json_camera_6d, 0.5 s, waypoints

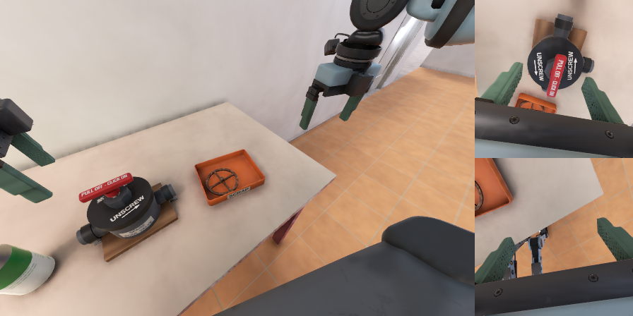R 217 -96 390, 0 70 72, 95 -22 22, 110. L -324 27 260, 0 69 72, -60 -58 56, 80. Base. Camera 463, 0 -70 -72
{"right": {"position": [0.217, -0.096, 0.390], "rotation": [-0.310, -0.684, 0.661, 0.951, -0.223, 0.215], "gripper": 0.110}, "left": {"position": [-0.324, 0.027, 0.260], "rotation": [-0.802, 0.430, -0.414, -0.597, -0.576, 0.558], "gripper": 0.080}, "base": [0.000, 0.000, 0.000]}

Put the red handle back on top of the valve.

{"done": true}
